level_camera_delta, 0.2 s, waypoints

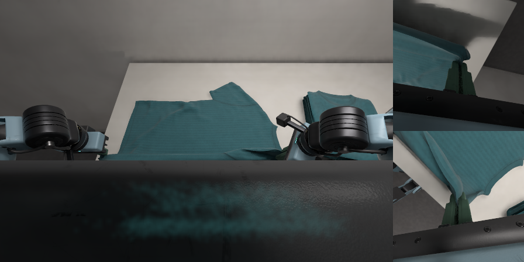R 260 475 215, -9 98 18, 49 -12 87, 3. L -303 491 237, 2 98 21, -100 2 0, 3. Base. Head 0 57. Camera 1424, 0 84 54, 100 0 0

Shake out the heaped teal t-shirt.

R500544490493497496502 L500542498493500501497
